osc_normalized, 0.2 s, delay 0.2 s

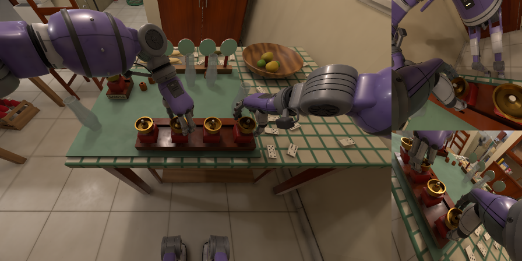R 449 -164 117, -2 0 -100, 85 52 -2, 66, tips 15 6 124, 24 87 125, 7 88 126, -10 41 63. L 452 54 119, 0 1 -100, 75 67 1, 66, tips 15 -6 124, 24 -88 126, 7 -87 126, -10 -40 63. Base. Head 0 56. Camera 174 0 482, 57 0 -82, 0 -100 0

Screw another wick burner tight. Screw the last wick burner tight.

[0.003, 0.000, -0.004, 0.008, 0.003, 0.465, -0.34, 0.000, 0.000, 0.000, 0.000, 0.000, 0.000, 0.000, 0.000, 0.000, 0.000, 0.000, 0.000, 0.000, 0.003, -0.002, 0.007, 0.001, 0.471, -0.35, 0.000, 0.000, 0.000, 0.000, 0.000, 0.000, 0.000, 0.000, 0.000, 0.000, 0.000, 0.000, 0.000, 0.000, 0.000, 0.000, 0.000]
